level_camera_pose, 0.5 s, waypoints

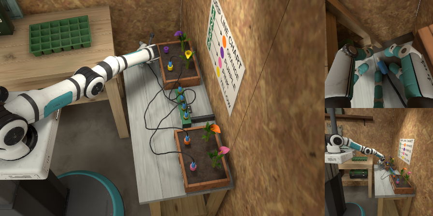R -130 1312 1200, -23 73 64, 32 68 -66, 47, tips 0 -32 147, 31 -10 147, 19 26 147, -19 24 146, -30 -10 147. Base. Camera 1342, -2 84 54, 100 2 0
R467828550477573564532568434047t500500500i500500500m500500500r500500500l500500500 B500500500

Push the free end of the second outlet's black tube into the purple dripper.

R467829549477573564532568434022t500516500i484506499m493490499r508492500l517506500
